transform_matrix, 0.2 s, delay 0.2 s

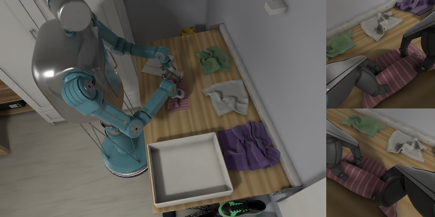R 419 -16 811, -35 33 -88, 92 -5 -39, 35, tips 16 21 124, 21 69 125, 5 74 125. L 427 86 809, -38 -28 -88, -92 6 38, 27, tips 15 -27 124, 21 -68 125, 5 -70 125. Base. Camera 328 -798 1915, 1 55 -84, 98 -18 -11
right matrix: 0.173 0.921 -0.349 0.419 0.942 -0.052 0.330 -0.016 0.286 -0.386 -0.877 0.811; gripper: 0.035; thumb: 0.016 0.021 0.124; index: 0.021 0.069 0.125; middle: 0.005 0.074 0.125
left matrix: 0.060 -0.921 -0.384 0.427 -0.957 0.056 -0.284 0.086 0.283 0.384 -0.879 0.809; gripper: 0.027; thumb: 0.015 -0.027 0.124; index: 0.021 -0.068 0.125; middle: 0.005 -0.070 0.125
base: 0.000 0.000 0.000

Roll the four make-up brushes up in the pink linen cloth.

right matrix: 0.173 0.921 -0.350 0.423 0.943 -0.052 0.330 -0.017 0.285 -0.387 -0.877 0.810; gripper: 0.019; thumb: 0.015 0.024 0.124; middle: 0.005 0.072 0.125
left matrix: 0.061 -0.920 -0.388 0.429 -0.957 0.057 -0.285 0.086 0.284 0.389 -0.876 0.810; gripper: 0.037; thumb: 0.015 -0.022 0.124; index: 0.021 -0.072 0.125; middle: 0.005 -0.073 0.126
